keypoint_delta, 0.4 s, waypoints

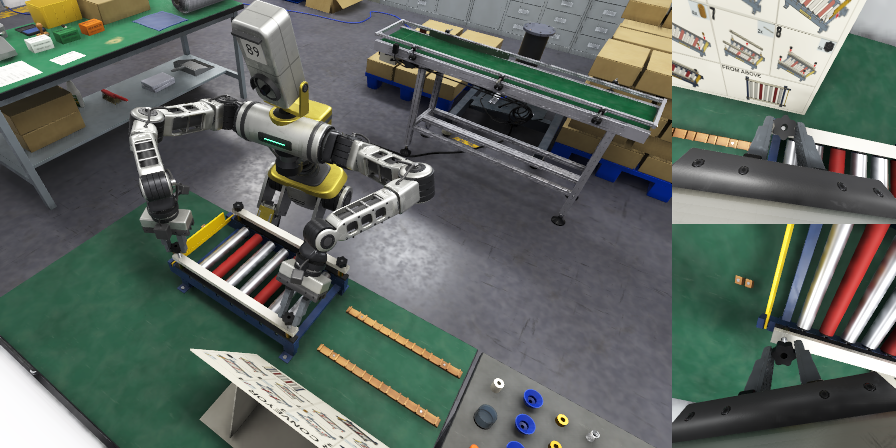R -378 836 721, -1 100 0, 100 0 -6, 29. L -66 834 521, -31 83 -47, -84 0 55, 30. Base. Camera 997, 3 71 70, 100 -5 0

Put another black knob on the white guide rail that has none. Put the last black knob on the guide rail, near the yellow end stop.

R500510500530501499472500502 L500510501524500483474500516 B499500500
